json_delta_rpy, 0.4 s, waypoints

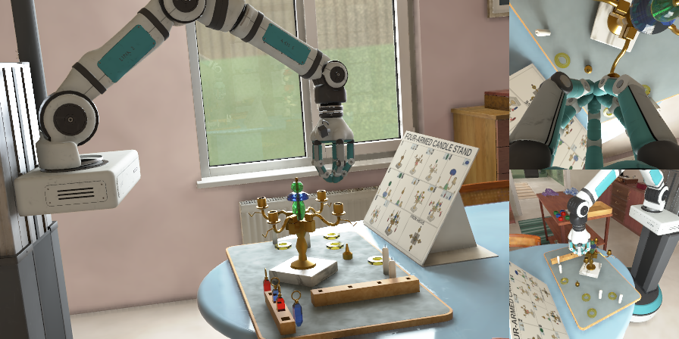R 643 174 236, -5 -11 -99, -28 96 -9, 5, tips 0 -11 144, 8 -3 142, 6 8 143, -6 8 143, -8 -3 143. Base. Camera 434 -1369 543, 1 99 -17, 100 -3 -9

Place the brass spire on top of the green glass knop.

{"arm": {"position": {"x": 46.9, "y": 8.3, "z": -75.6}, "rotation": {"roll": 12.4, "pitch": 3.9, "yaw": 10.0}, "grip": 0.11, "thumb": {"thumb_x": 0.0, "thumb_y": -4.7, "thumb_z": 2.9}, "index": {"index_x": 7.1, "index_y": -2.2, "index_z": 4.1}, "middle": {"middle_x": 4.0, "middle_y": 5.3, "middle_z": 4.0}, "ring": {"ring_x": -4.0, "ring_y": 5.2, "ring_z": 3.9}, "little": {"little_x": -7.7, "little_y": -2.4, "little_z": 4.0}}, "base": {"forward": 0.0, "left": -0.2, "turn_left": 0.0}}
